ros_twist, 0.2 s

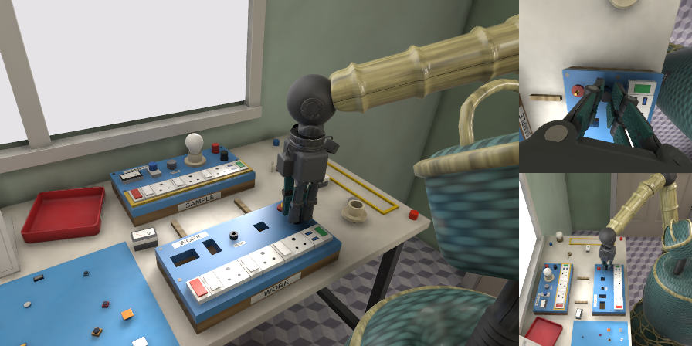R 434 50 75, 0 0 -100, -100 -2 0, 16. Camera -81 334 509, 80 -30 -52, -32 -94 5

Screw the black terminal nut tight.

twist: {linear: {x: 0.000, y: 0.000, z: 0.000}, angular: {x: 0.03, y: 0.00, z: 0.00}}
gripper: {position: 0.027}
